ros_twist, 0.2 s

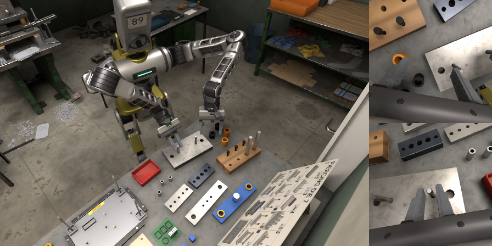R 415 -3 70, 66 9 -74, 14 -99 0, 21. L 447 156 112, 22 -13 -97, -52 -85 0, 78. Base. Camera 1025 -283 935, -61 32 -73, 50 87 -3

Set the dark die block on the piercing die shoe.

right_twist: {linear: {x: 0.001, y: -0.001, z: 0.005}, angular: {x: 0.00, y: 0.00, z: 0.00}}
right_gripper: {position: 0.021}
left_twist: {linear: {x: 0.134, y: -0.137, z: -0.071}, angular: {x: -0.01, y: 0.01, z: -0.78}}
left_gripper: {position: 0.078}
cmd_vel: {linear: {x: 0.000, y: 0.000}, angular: {z: 0.00}}
